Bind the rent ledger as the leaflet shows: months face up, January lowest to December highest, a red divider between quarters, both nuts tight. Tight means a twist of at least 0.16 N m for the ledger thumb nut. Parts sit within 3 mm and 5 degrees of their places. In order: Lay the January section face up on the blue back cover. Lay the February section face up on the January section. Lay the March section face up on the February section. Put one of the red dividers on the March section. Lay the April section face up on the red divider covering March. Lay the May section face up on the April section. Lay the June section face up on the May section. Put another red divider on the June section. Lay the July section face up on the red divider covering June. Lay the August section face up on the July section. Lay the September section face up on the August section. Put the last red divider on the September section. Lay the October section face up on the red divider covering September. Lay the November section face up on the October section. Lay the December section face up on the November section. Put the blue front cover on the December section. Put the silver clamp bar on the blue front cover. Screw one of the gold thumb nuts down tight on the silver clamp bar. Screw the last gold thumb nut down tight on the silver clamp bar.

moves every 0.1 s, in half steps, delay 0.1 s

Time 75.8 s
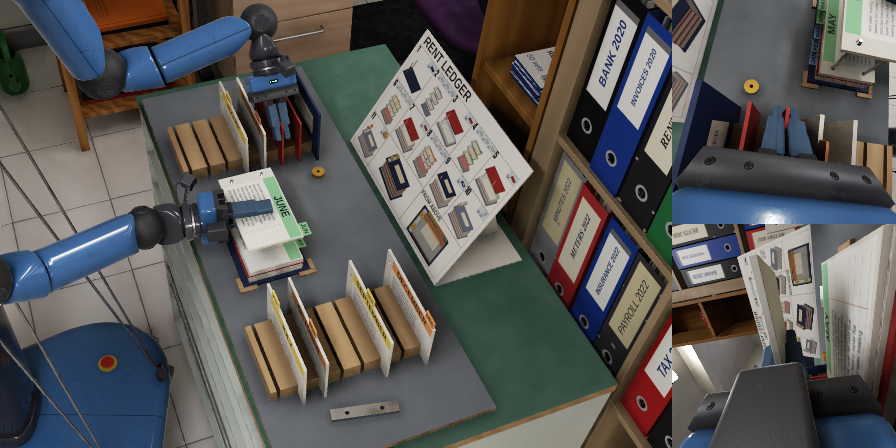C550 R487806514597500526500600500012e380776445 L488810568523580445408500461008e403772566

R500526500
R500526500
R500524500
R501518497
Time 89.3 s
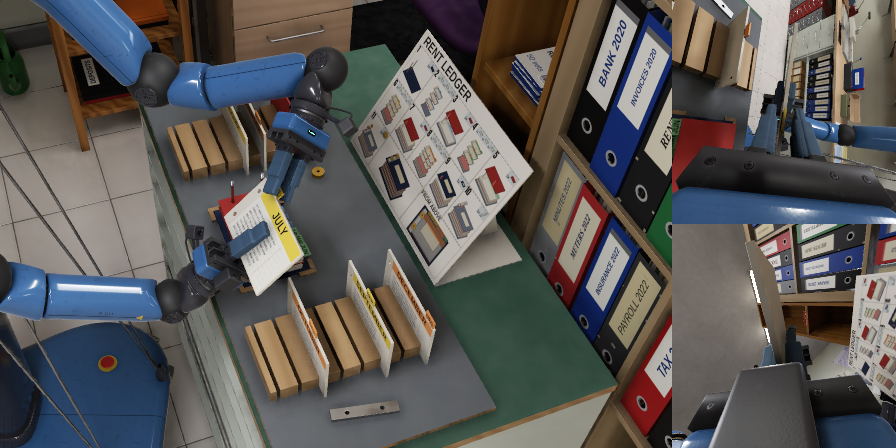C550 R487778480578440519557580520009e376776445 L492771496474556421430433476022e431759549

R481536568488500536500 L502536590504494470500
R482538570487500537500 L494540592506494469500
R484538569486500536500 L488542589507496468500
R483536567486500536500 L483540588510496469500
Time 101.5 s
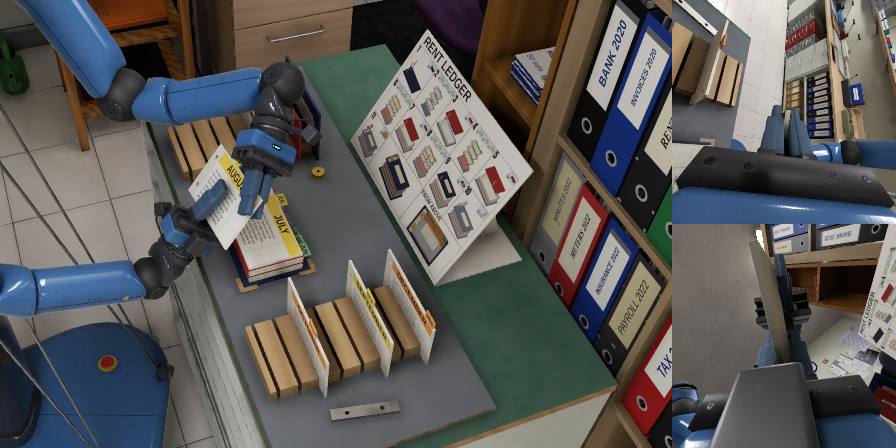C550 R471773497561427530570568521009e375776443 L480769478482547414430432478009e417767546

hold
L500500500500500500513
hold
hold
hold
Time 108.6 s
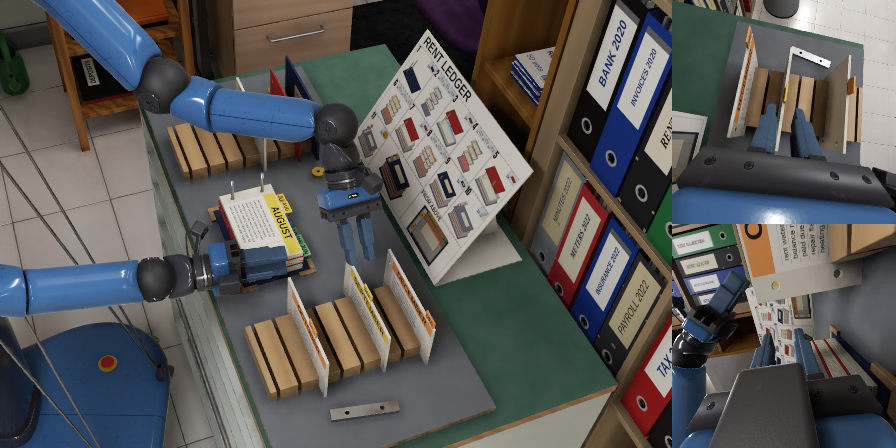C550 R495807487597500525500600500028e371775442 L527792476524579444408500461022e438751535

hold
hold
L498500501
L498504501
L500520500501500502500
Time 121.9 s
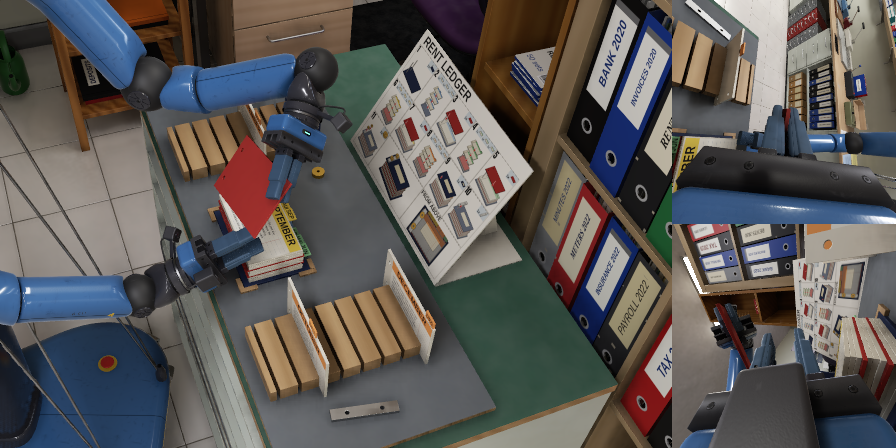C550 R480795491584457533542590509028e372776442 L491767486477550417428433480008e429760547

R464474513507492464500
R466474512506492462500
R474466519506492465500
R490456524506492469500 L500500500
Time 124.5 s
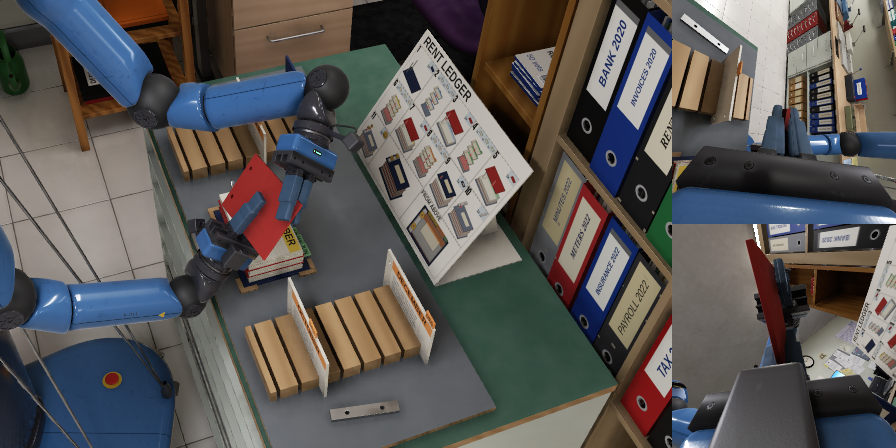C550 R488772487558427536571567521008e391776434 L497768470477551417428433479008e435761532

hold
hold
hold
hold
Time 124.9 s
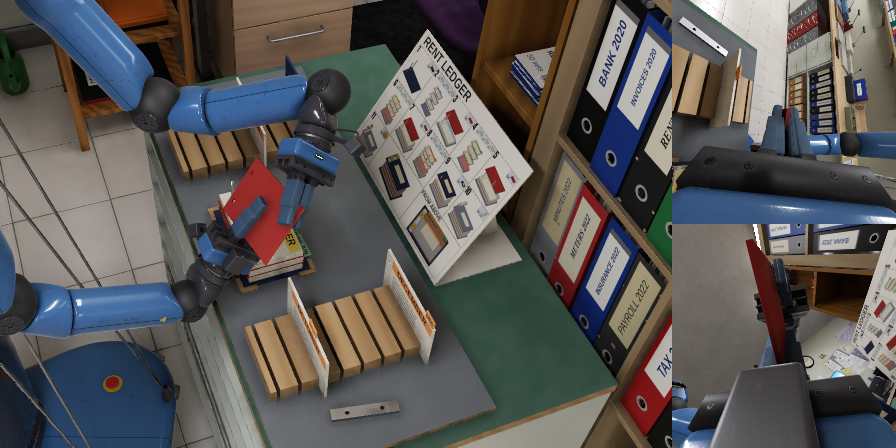C550 R486772491557427537572567520008e391776435 L496767474477550416428433480008e434761533

hold
hold
hold
hold
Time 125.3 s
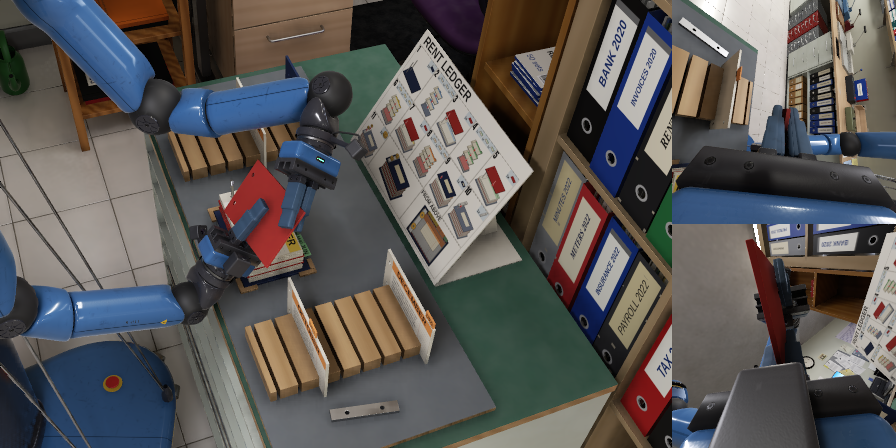C550 R488772487558427536572567521008e391776435 L497767470477551417428433479008e435760532

L496498509500500500514 B500500500
L498500501500500500500
hold
hold
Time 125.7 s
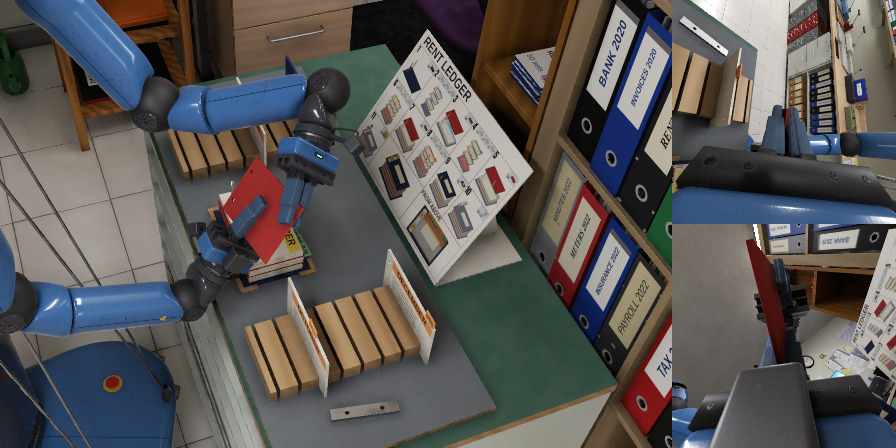C550 R487772489558427536572567520008e391776435 L496767472477550417428433480008e434761533

hold
L499498503
hold
hold
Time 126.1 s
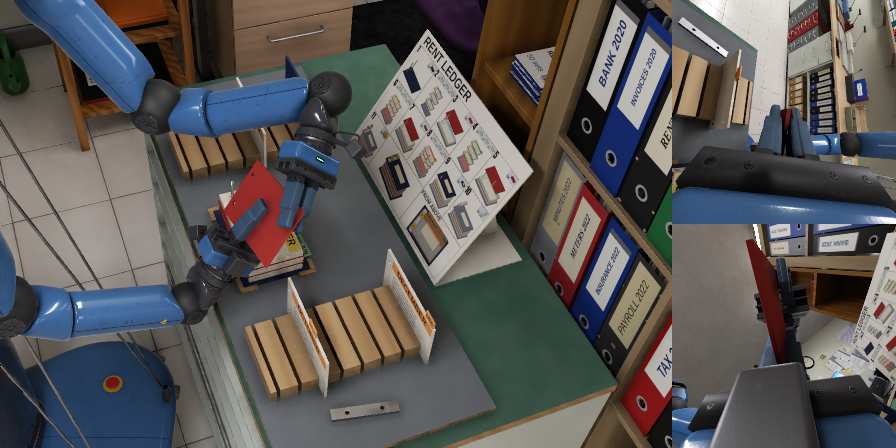C550 R487772488558427536572567520008e391776435 L497767471477550417428433480022e435760532

hold
R492514493499500503500 L510488506501500497500
R481532490499502507500 L521472518500498496500
R481538504498504517500 L533470509502496487500
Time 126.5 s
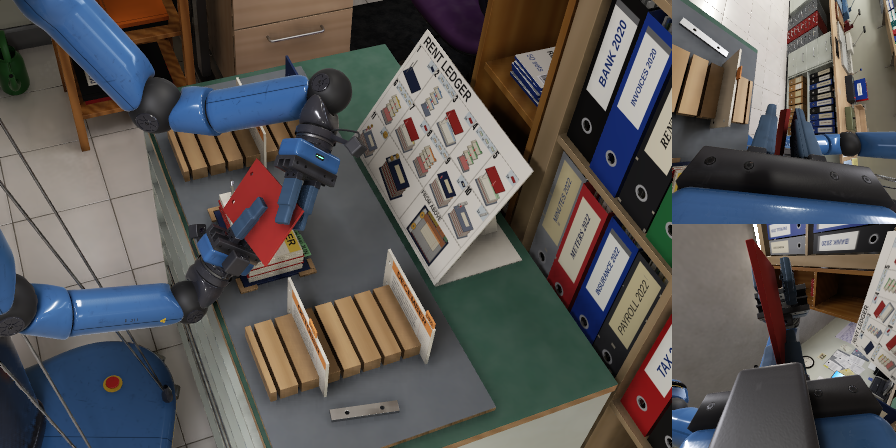C550 R486774488559428536571568520008e390776434 L498765473478551417427434479022e436759533

R492532523495508528500 L540480485506494474500
R501526531494508533500 L540492466508492466500
R502526533493508536500 L535504460508490466500
R502528533493508536500 L527518462509490467500
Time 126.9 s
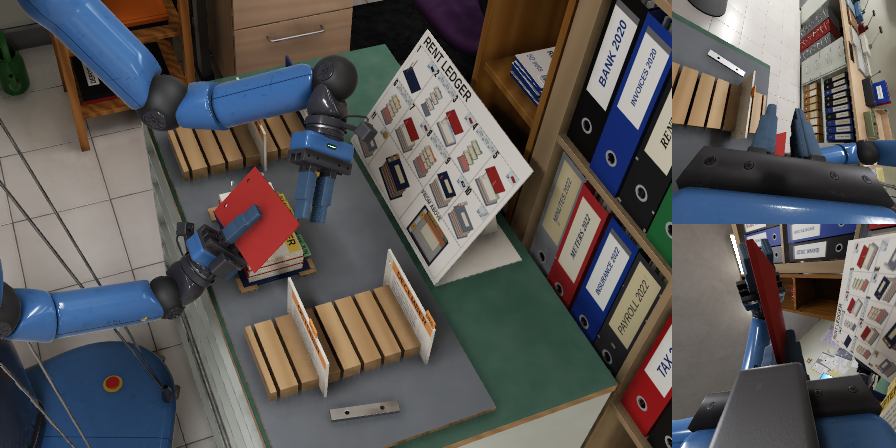C550 R485782493577446534553584513008e384776430 L508762468495558419416454472022e438758530

R502528533493508536500 L520532466511492466500
R502526533493508536500 L509548472514494467500
R502526533493508536500 L499564478516494468500
R501528534493510536500 L483580486517494470500
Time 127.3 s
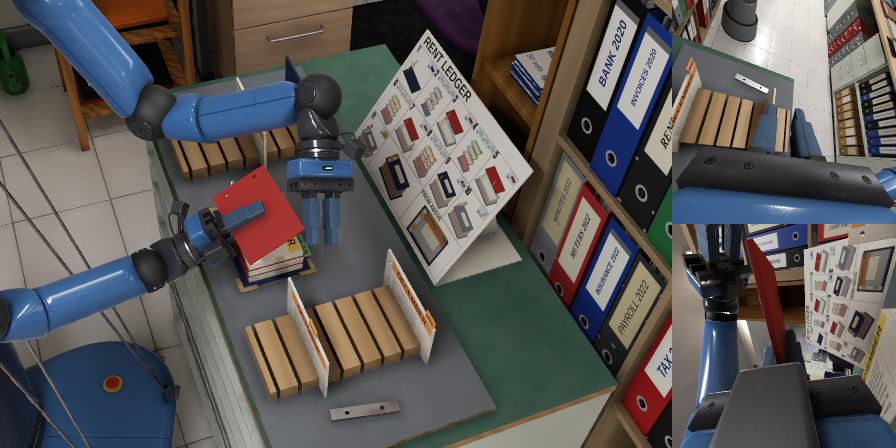C550 R485787500589468531532594507008e383776427 L510771462512564424410475465022e430763527

R500528532493510536500 L471590493519496473500
R500532537494508535500 L466582501518498479500
R499538544496506530500 L471562505513500486500
R501542547496504521500 L482536505508500493500
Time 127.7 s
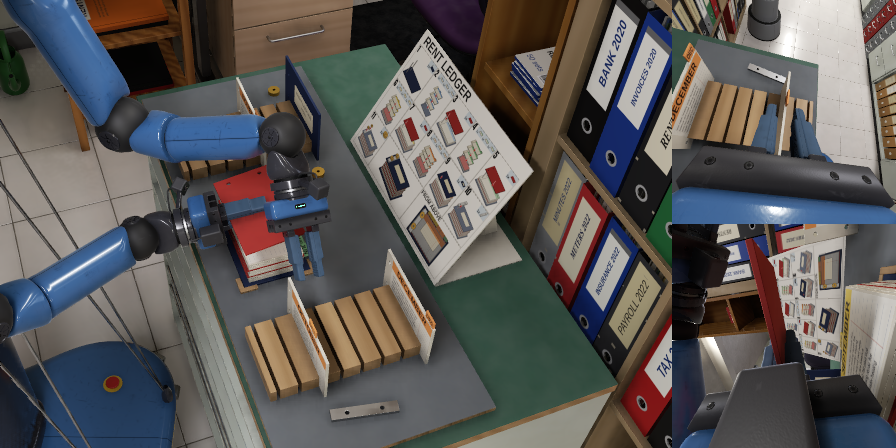C550 R485795509597495526505600501008e386776430 L504790461526570434408498462022e416769528

R502540545497502511500 L492514502
R502526529 L498504501
hold
R500500500
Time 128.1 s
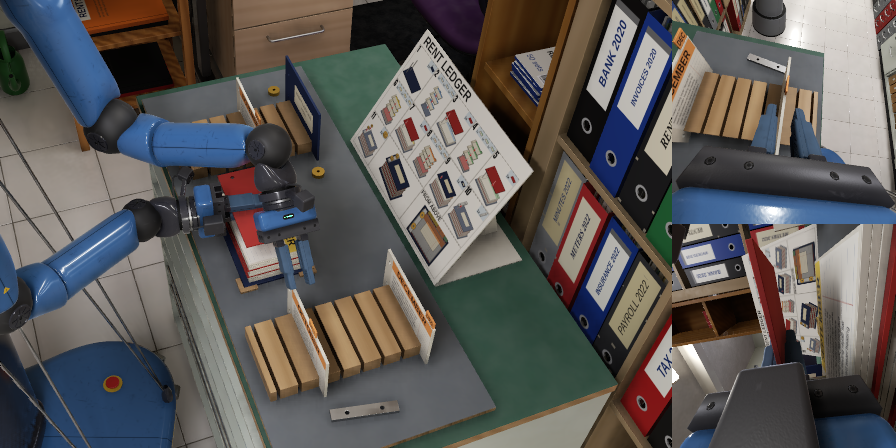C550 R486801515597500525500600499008e389776436 L503792461527571435408499461022e415770528

hold
hold
hold
R497500504 L501518502
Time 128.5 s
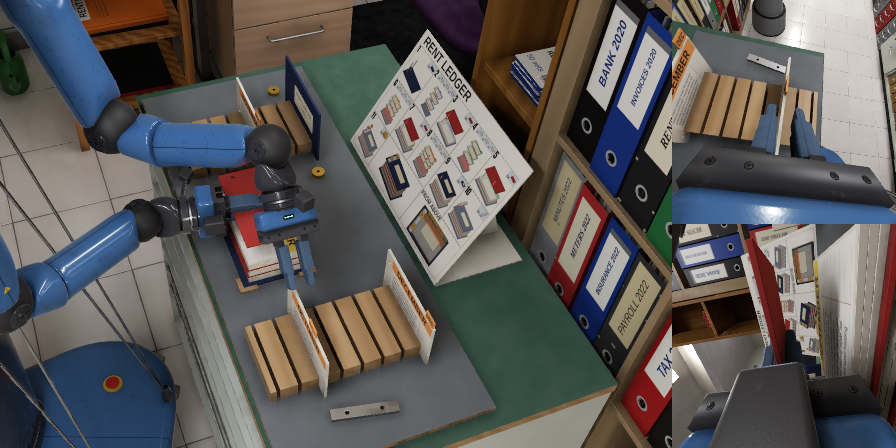C550 R486801515597500525500600500008e389776435 L503792461527571435408500461022e415770528

R496500505 L499542503502500499500
R497502502 L497562502503500501500
R497504499 L497572502503500501500
R500506500 L497566502503500501500
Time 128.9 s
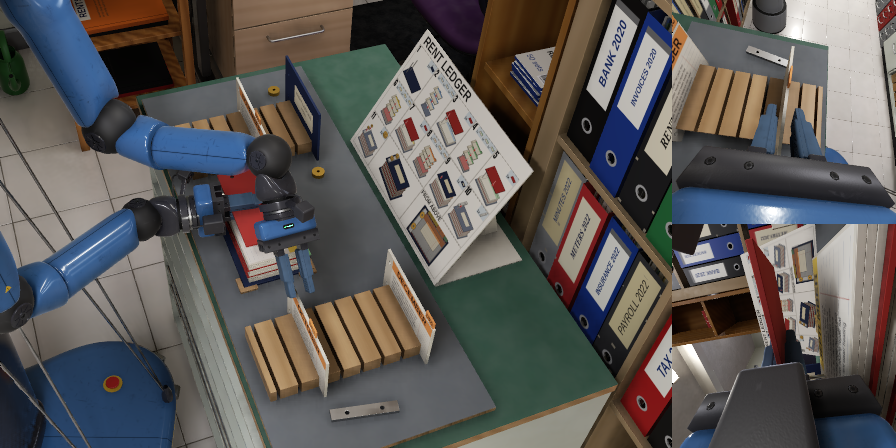C550 R485802516597500525500600500008e390776436 L503804462526572436408500462022e413771529

R500508500 L497550502503500501478
R500508500 L499526503
R500508500500498500500
R500506500
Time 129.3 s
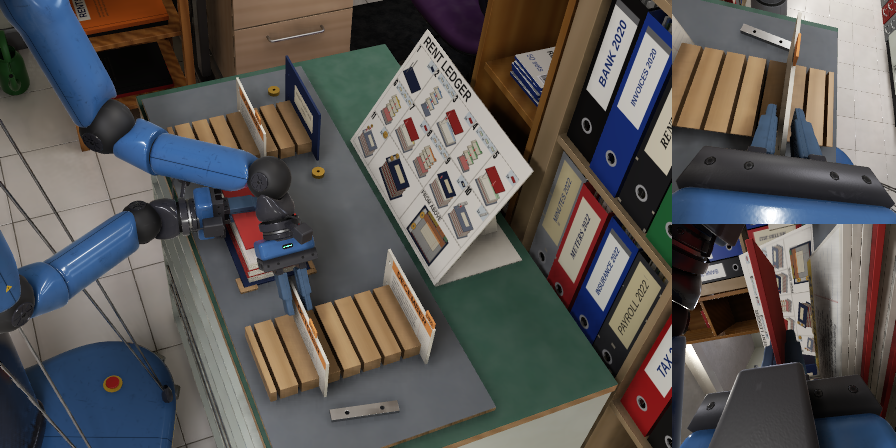C550 R485803516597500525500600500008e390776436 L502811462526573437408500462022e413771529

hold
hold
hold
hold
hold
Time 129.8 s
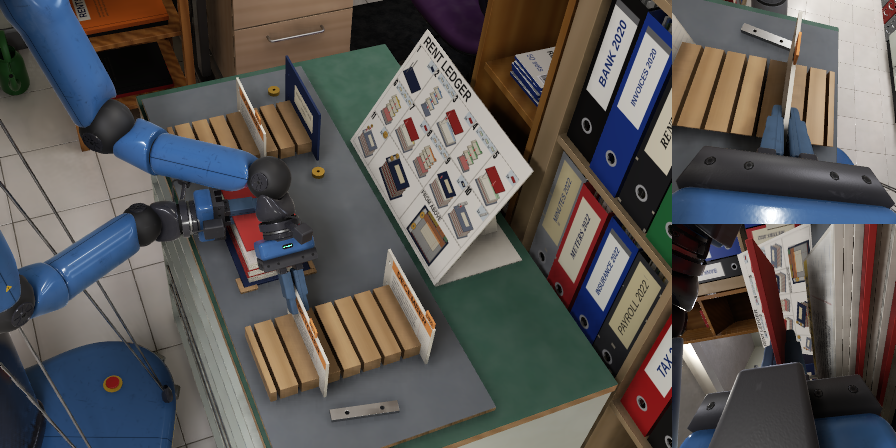C550 R485804516597500526500600500008e390776436 L502811462526573437408500462009e413771529

R500502500500500500514 L500472500499500498500
R500504500 L500442500496500497500
R498506501 L500414500496500497500
R498508501 L500396500495500498500
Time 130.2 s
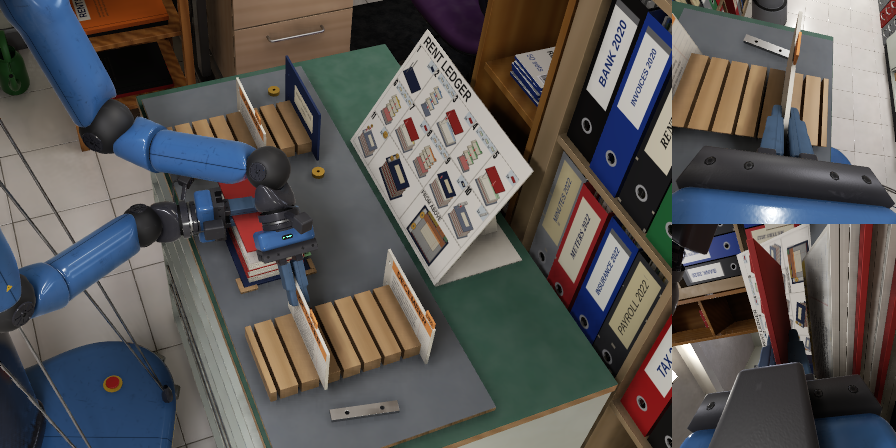C550 R485805516597501526500600500022e390776437 L502800462527572436408500461009e413771529

R500508500 L500386500495500498500
R499508498 L497392502494500501500
R501504497 L490416515490500515500
R504502491 L483444530485502527500
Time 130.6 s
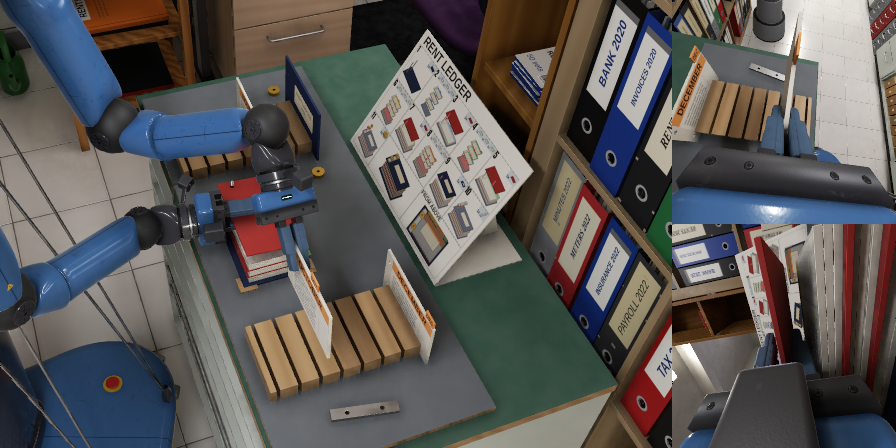C550 R485807516597500526500600500022e390776437 L501778464525569432408495461009e418769528

R517502465 L478468538484502532500
R528500436 L476482539484502537500
R535500419 L478488538484502537500
R537500411 L478488538486502536500
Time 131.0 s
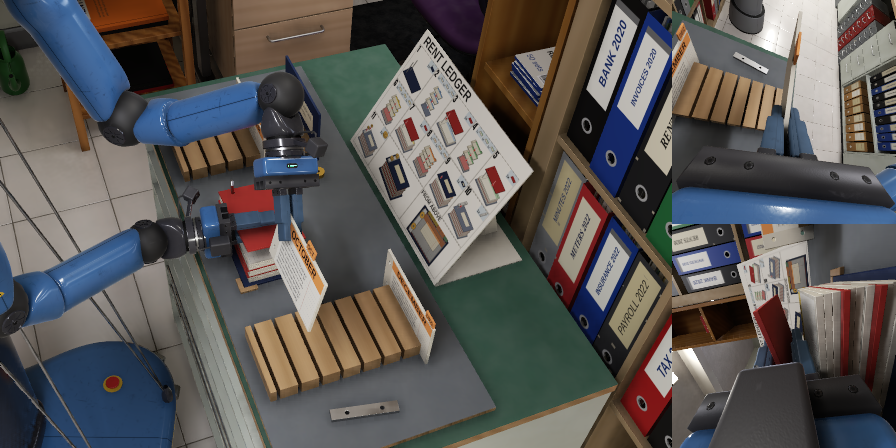C550 R491807504597501526499600499022e387776431 L496773472507564424413467464009e421768532

R535500416 L478488538486502536500
R527498425500502500506 L479488540484502537500
R501486449 L480488541484502537500
R473472469503500496500 L479486540485502534500
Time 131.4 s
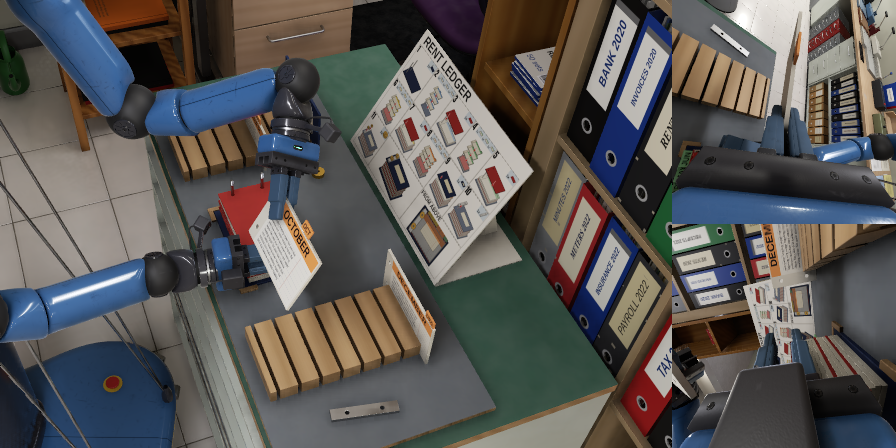C550 R496806488597501525499600500022e380776427 L492770481489555417425441471009e424767537

R465464474506500485500 L482488533488502527500
R467460473509500475500 L486490524491502521500
R473460476512500468500 L492494511495500512500
R479464479513500465500
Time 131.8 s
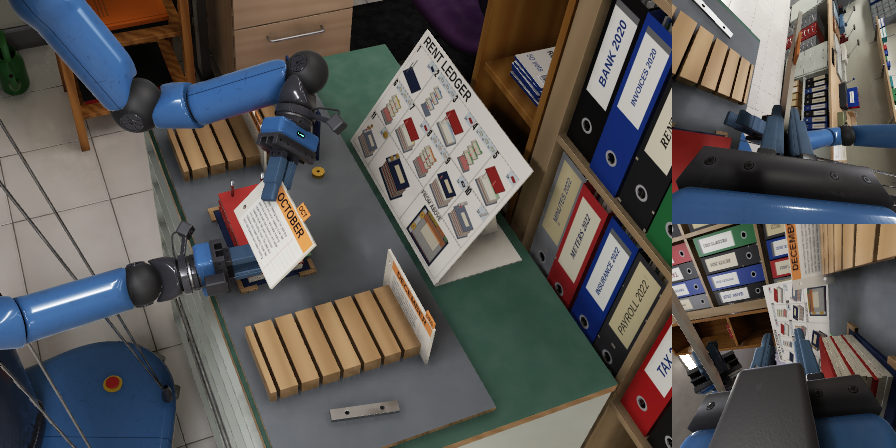C550 R488798482595484525515599506028e375775423 L489768486480546414435427476009e425767539

R479466479513498465500 L500500500
R479466479513498465500
R479466479513498465500
R479466479513498465500
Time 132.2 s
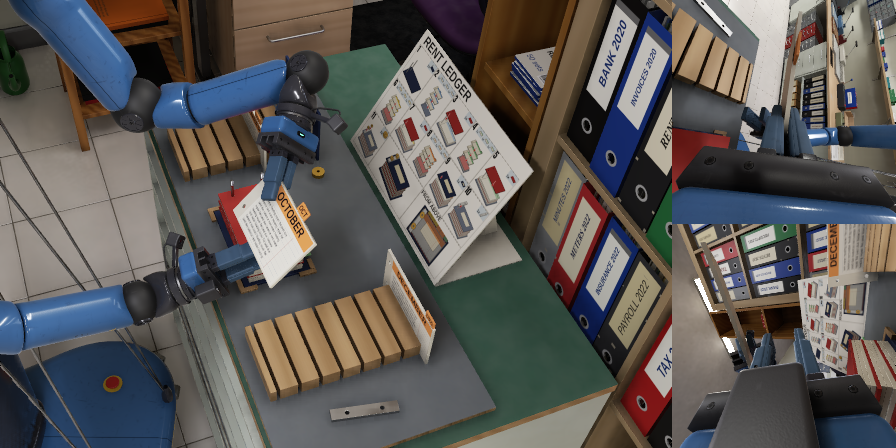C550 R484790478587458524540591515028e376775424 L489768486480546414436427476009e425767539

R478466478512500468500
R481466478512500468500
R497458486511500471500
R517448493510500476500
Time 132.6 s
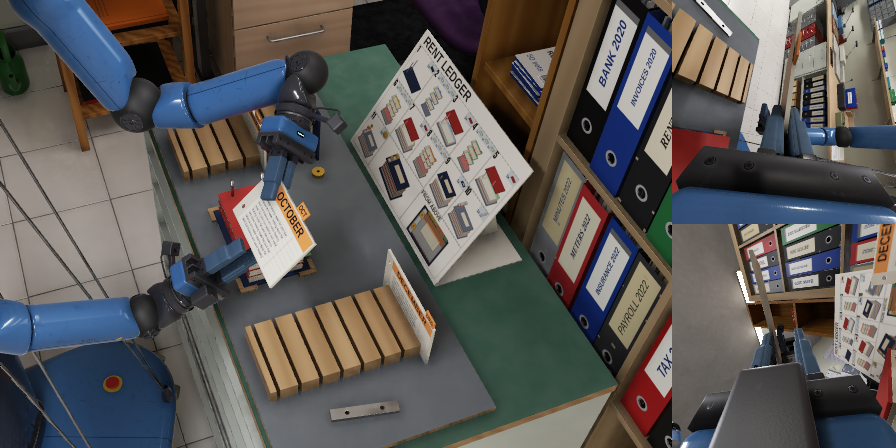C550 R481782474575436520560577523028e379776428 L489768486480546414436427476009e425767539

R537442505504500486500
R552442512
R551448513
R540460510
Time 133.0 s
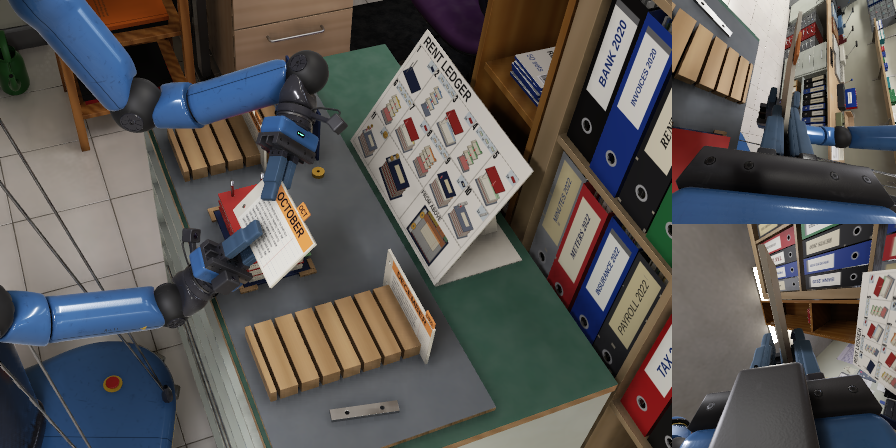C550 R491770475571432519564573524028e385776431 L489768486480546414436427476009e425767539

R519478505
R505494502
hold
R498500501500500500472
hold
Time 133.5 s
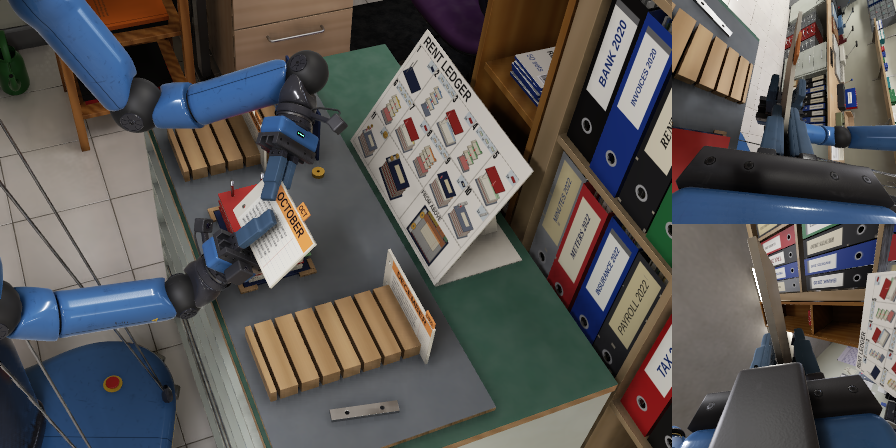C550 R493768476571432519564573524028e386776432 L489768486480546414436427476009e425767539

hold
hold
hold
hold
L500498500500500500513
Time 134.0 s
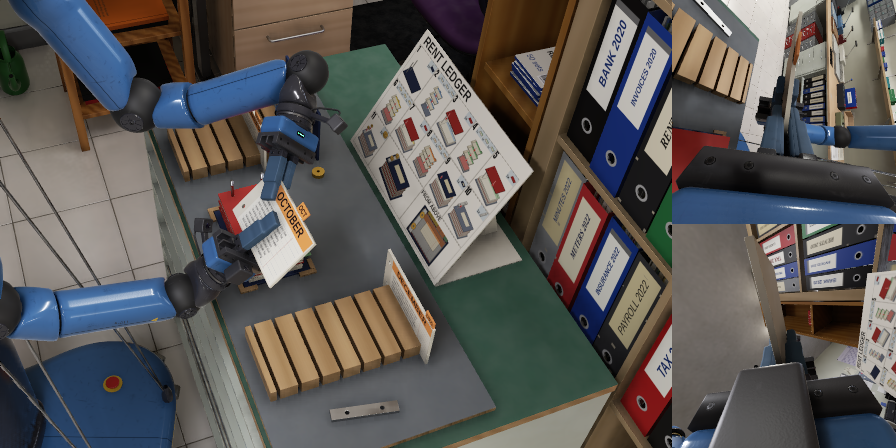C550 R493768476571432519564573524009e386776432 L489768486480546414436427476009e425767539

hold
hold
hold
hold
hold
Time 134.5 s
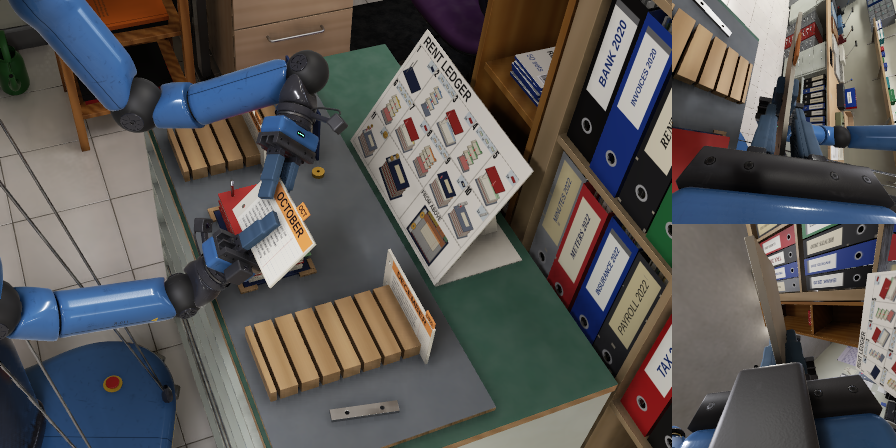C550 R493768476571432519564573524009e386776432 L489768486480546414436427476022e425767539

R497502499 L502498503
R482518501499500503500 L512488514
R468536509498500508500 L523480528500500496500
R469544531495502519500 L524496555503498485500
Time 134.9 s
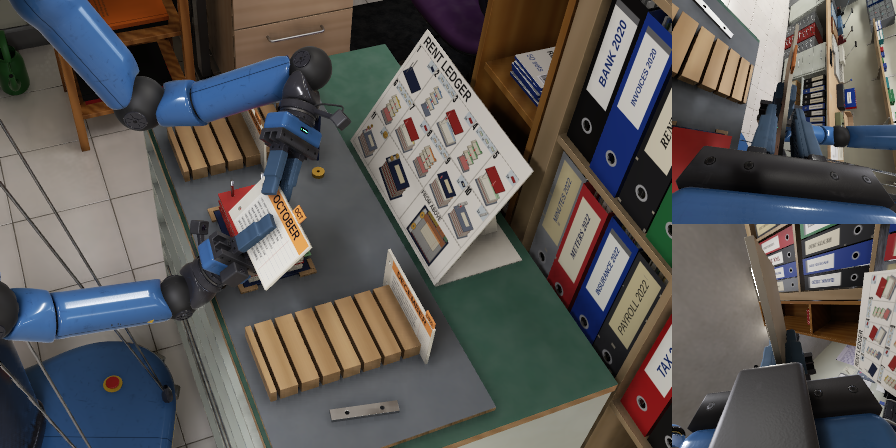C550 R490772477573434519562575523009e384776430 L492766489481546414435428476022e427765540

R477544557490502531500 L522518580504494475500
R481542568486500536500 L512532592506494469500
R480540571486500536500 L505536596509494467500
R481542568486502536500 L500540594509494467500
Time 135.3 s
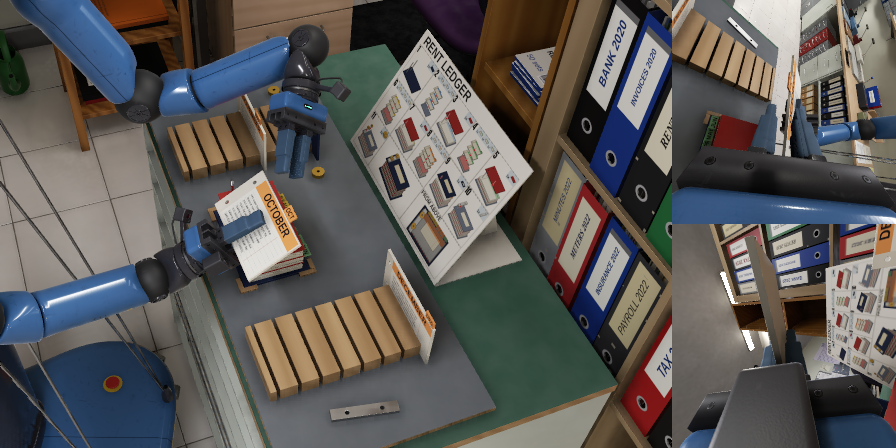C550 R485782490587456523541590515009e381776426 L495772508495553415422445470022e423767547

R481542568488502536500 L496540592512496468500
R481544568488500536500 L491540590515498469500
R483544567486500536500 L486540590516498471500
R490546565487500535500 L480538591517498472500
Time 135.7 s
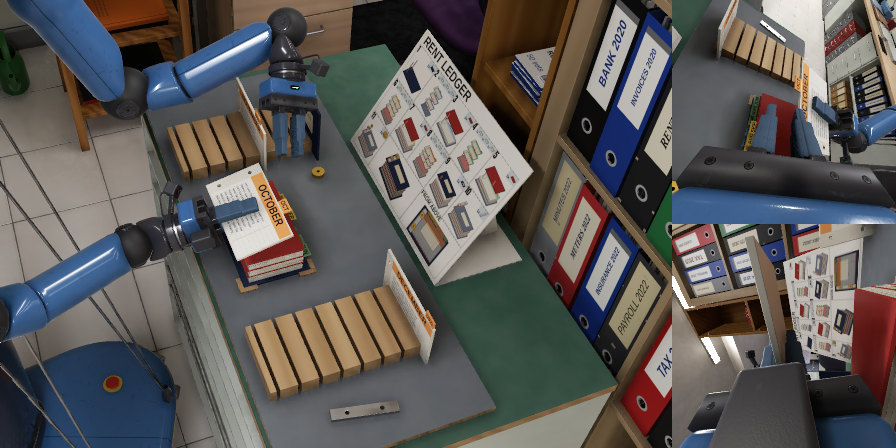C550 R481791505595483524516599506009e384776427 L493781529511560421412468464022e415770551

R500548562490500531500 L475536590518500471500
R517542548493500520500 L469536588519500473500
R531532531496500509500 L466536583520500478500
R523518512 L469530568517502481500
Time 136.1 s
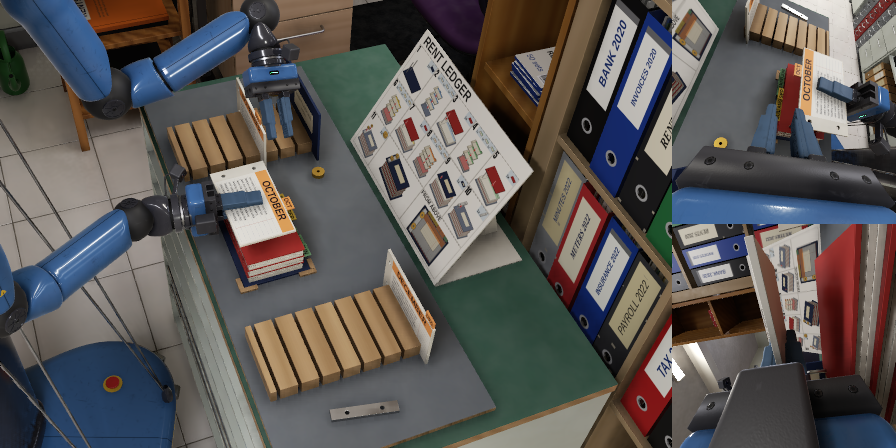C550 R485801516597500525500600500009e389776435 L486789550525567430408494461022e406773553

L476520548514502488500
R499500498 L486510524508500493500
L496502505503500498500
hold
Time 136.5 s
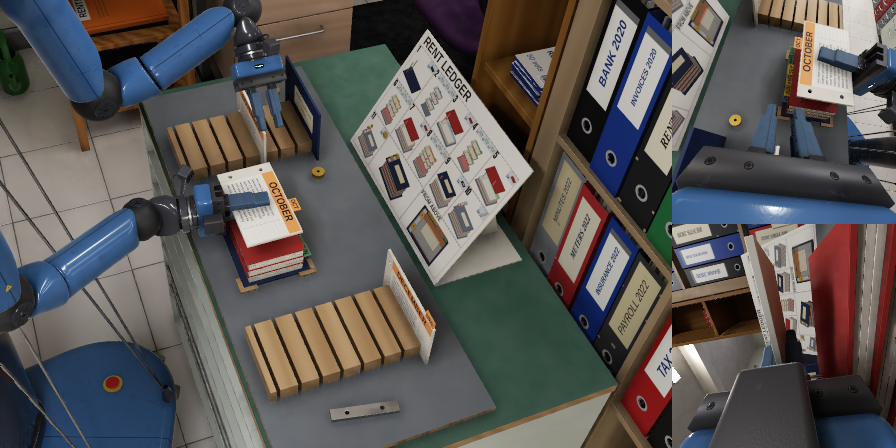C550 R485801516597500525500600500009e390776436 L484791555528569434408500461022e403774552

hold
R503500501 L496520509504500503500
R504500500500502500500 L490544519509500504500
R503502501 L488564527512500505500
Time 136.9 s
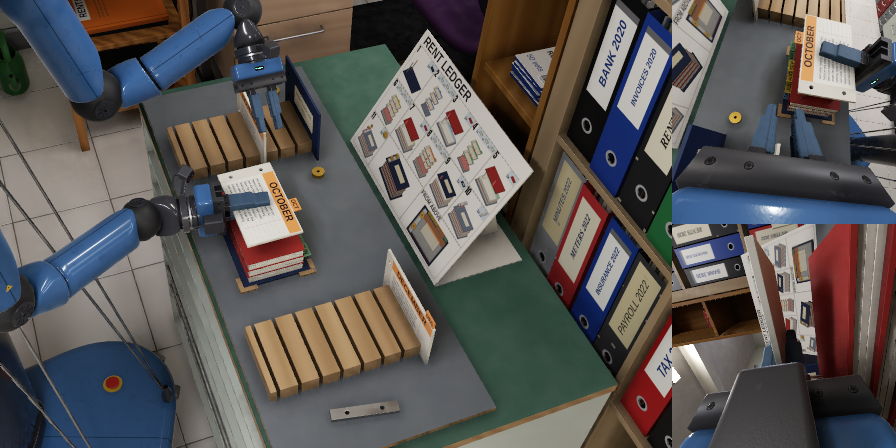C550 R486801516597500524500600500009e390776437 L483796557527572436408500461022e402774552

L486574533515500506500
R498504501 L486568528515500506500
R500508500 L489552522512500505478
R500510500 L493528513
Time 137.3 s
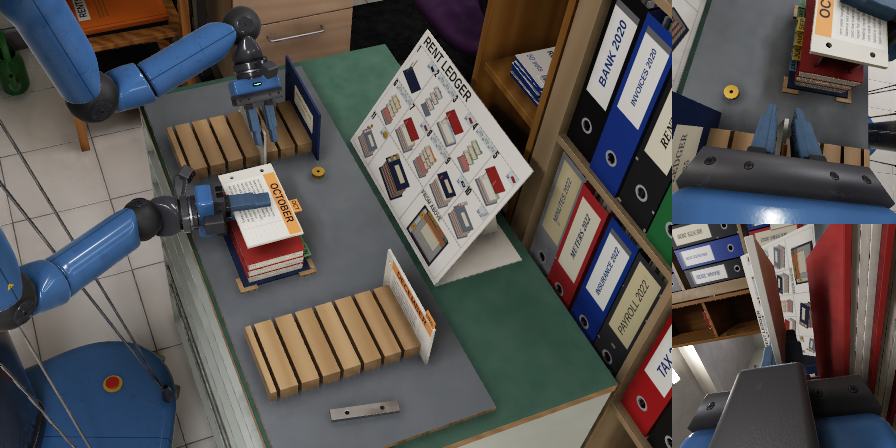C550 R486803516597500524500600500009e390776437 L480810563524579443408500462022e401774552

R500510500
hold
hold
hold
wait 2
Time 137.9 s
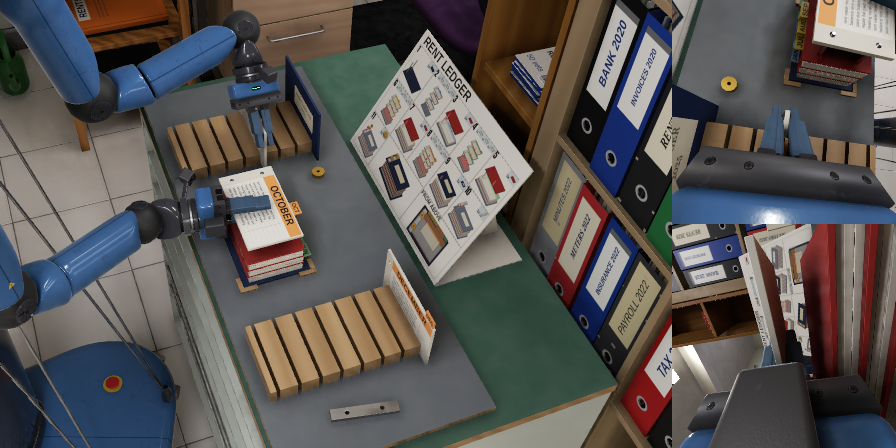C550 R486804516597500524500600500009e391776438 L480811563524579443408500461009e401774552

L500500500
hold
R501500497
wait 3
R500502500500500500513
R500504500
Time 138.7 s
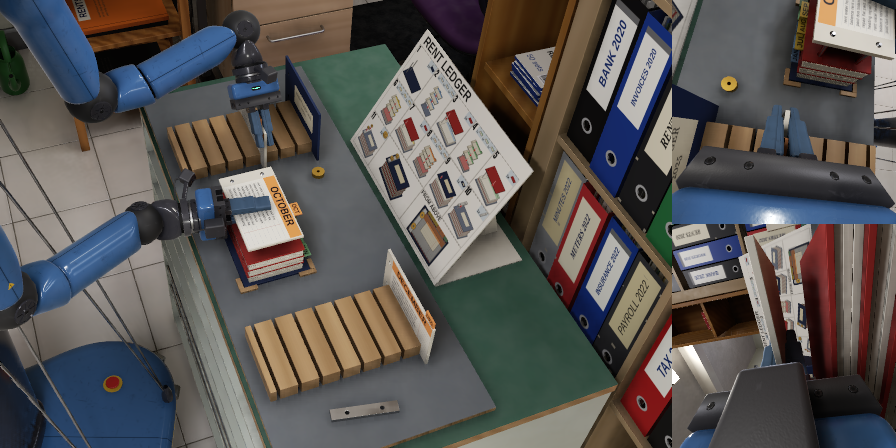C550 R486804516597500524500600500009e391776438 L480811563524579443408500461009e400774552

R500504500
R500504500
R500504500
R500504500 L502496499
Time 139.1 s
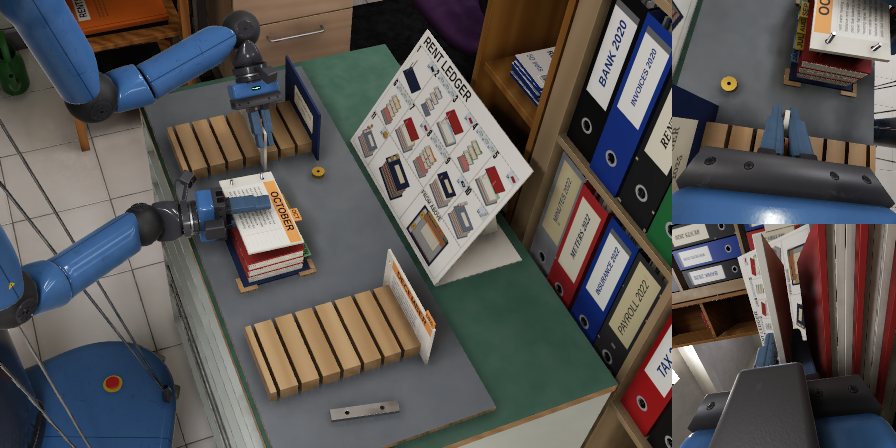C550 R486805516597500524500600500022e391776438 L480811563524579443408500461009e400774552

R501504497 L504478491496500497500
R504504491 L509454479491500496500
R516502463 L515432466487500493500
R527500434 L520418454484500493500
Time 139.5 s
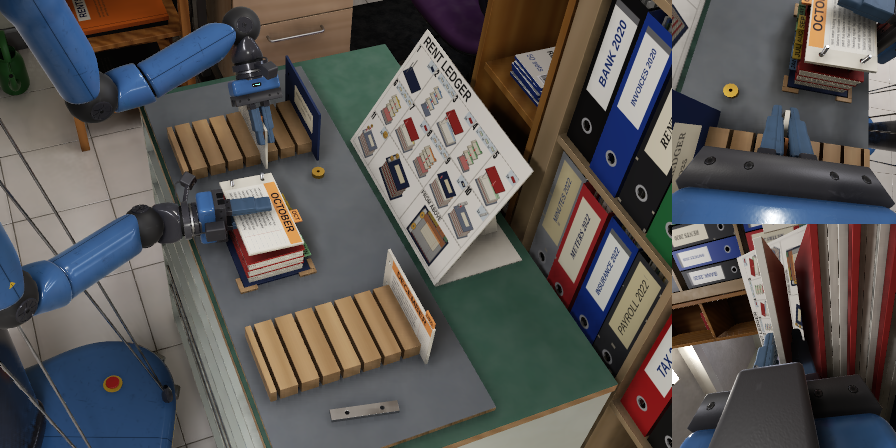C550 R487806515597500524500600500022e390776436 L481805560525576440408500461009e401774552

R535498416 L522410449483500491500
R539498410 L523408446482502492500
R536500413 L523408446480500493500
R529498424500500500506 L521408447482500492500
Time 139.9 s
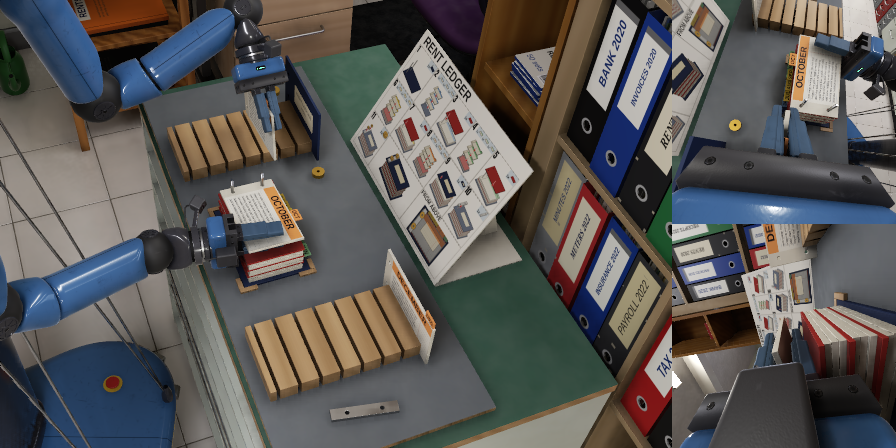C550 R495806496597500524500600500022e384776429 L486785549529566431408500461009e404773552

R501486449 L521410447482500492500
R472474470501500497500 L520414445481500495500
R454470487503498485500 L511432430482502505500
R449472494505496472500 L500458413484504516500
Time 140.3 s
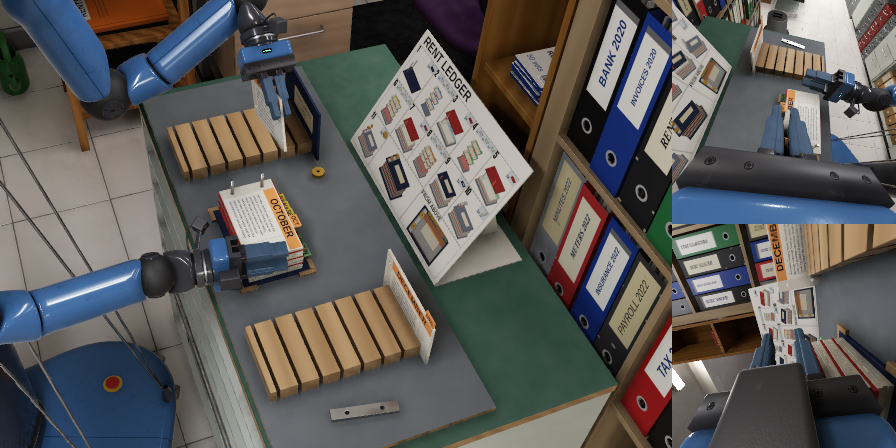C550 R493802486597498525502600501028e377775424 L491766537532555423408498461009e409772552

R450476501505492468500 L490484405486504524500
R455478505506490467500 L485504403489506529500
R457480508508492466500 L481510401491506533500
R457482508507492464500 L479512402491506533500
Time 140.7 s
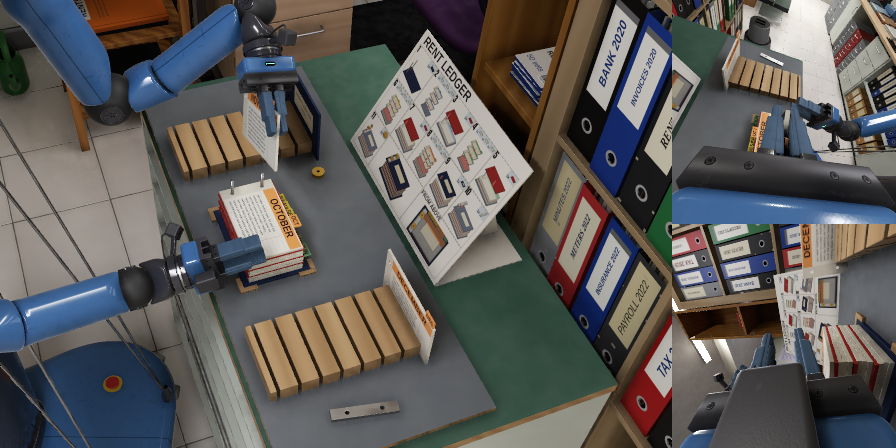C550 R482797486592474529525597506028e376775422 L488764516518552417409477466009e410772547

R456482507506492465500 L480512403489506534500
R455480505506492467500 L480510403489506534500
R455480505506490467500 L481510401491506533500
R455482505506490465500 L481510405491506533500
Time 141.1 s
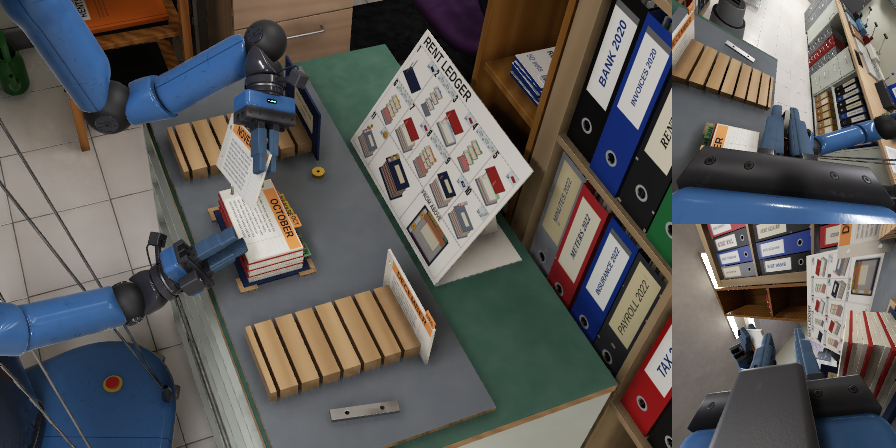C550 R472793488580450533549586513028e379775424 L484766494501548412417452473009e411772541

R456484504506492465500 L487508423492504527500
R457482506506494467500 L489506444495502519500
R472468511507494471500 L495504471497502511500
R490454519504494475500 L498502492
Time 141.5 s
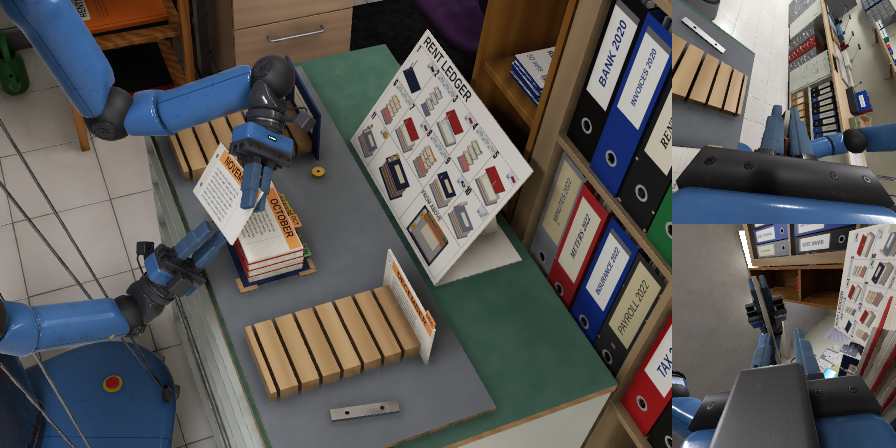C550 R463789489563431535568571520028e383776429 L481768478490543410426437478009e413772538

R517442527503496485500
R536438528
R540444523
R533456518
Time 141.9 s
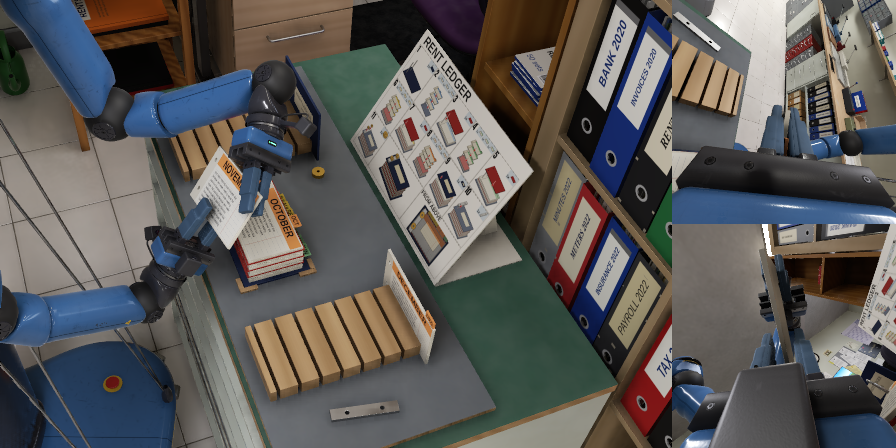C550 R467777495555424535573564523028e386776431 L481768478490543410426436478009e413772538

R518476511
hold
hold
R497500499500500500472
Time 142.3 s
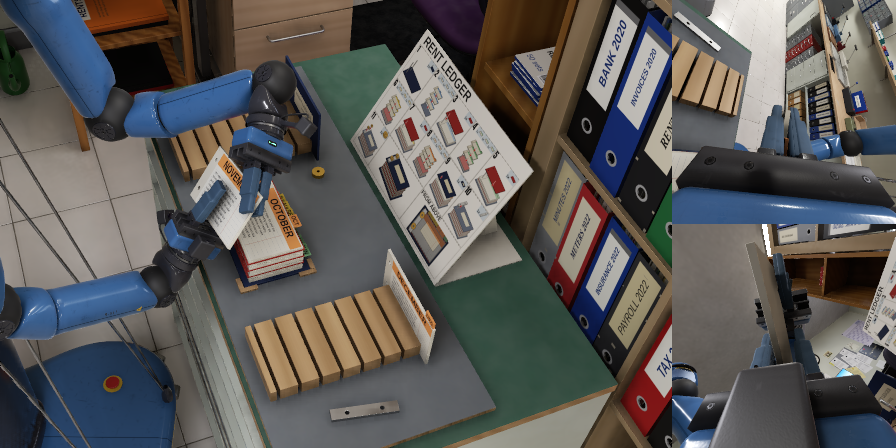C550 R471773497555424535573564523028e386776431 L481768478490543410426436478009e413772538

hold
hold
hold
hold
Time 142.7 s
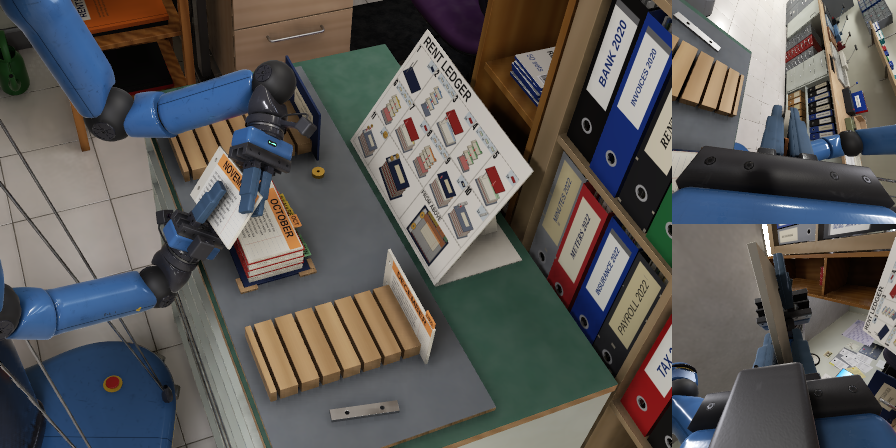C550 R471773497556425535573564523010e386776431 L481768478490543410426436478009e413772538

R500498500 L500498500500500500500
L500498500500500500513
hold
hold
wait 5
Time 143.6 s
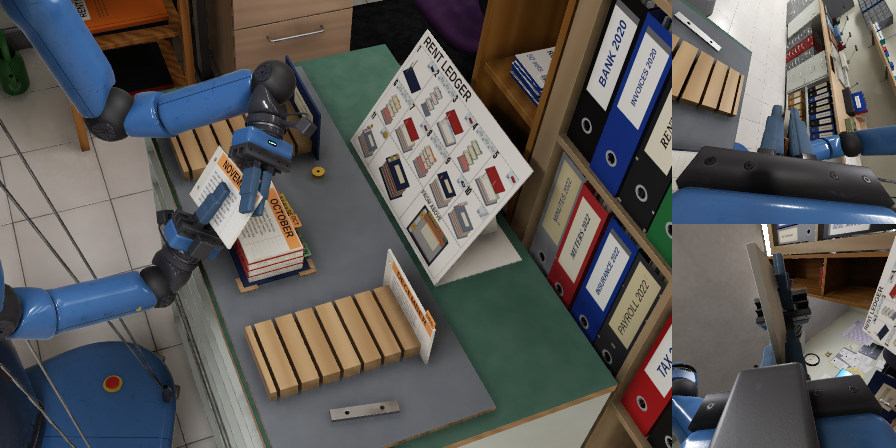C550 R471773497555424535573564523009e386776431 L481768478490543410427436478009e413772538

hold
hold
R497502499 L501498502
R488520495499502503500 L512488514
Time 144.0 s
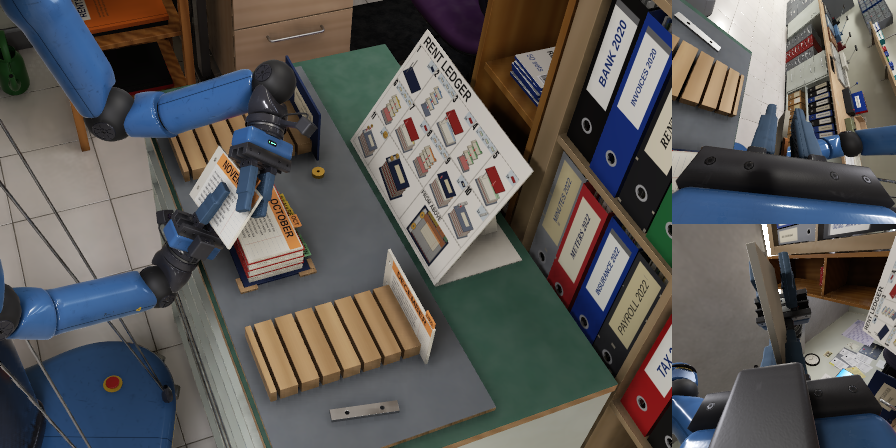C550 R470773497555424535573564523009e386776431 L481767478490543410426436478022e413772538

R483538494499502510500 L530480525503500496500
R494538506496504521500 L560498521508500486500
R511530519494508531500 L587524513515498478500
R519528526493510536500 L599540504518498474500
